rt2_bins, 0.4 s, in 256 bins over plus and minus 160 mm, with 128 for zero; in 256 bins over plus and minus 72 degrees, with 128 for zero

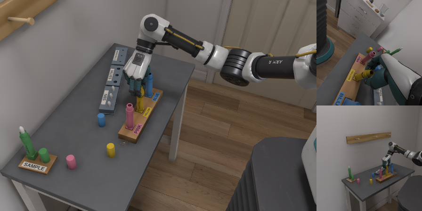R 481 -419 125, 0 0 -100, 34 94 0, 20, tips 15 30 124, 24 65 125, 7 64 125, -10 43 56, -22 42 51. Base. Camera 377 353 833, 3 -71 -71, -99 -10 5

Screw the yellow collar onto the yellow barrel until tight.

0 128 128 127 128 128 128 241 128 128 128 128 128 128 128 128 128 128 128 128 128 128 128 128 128 128
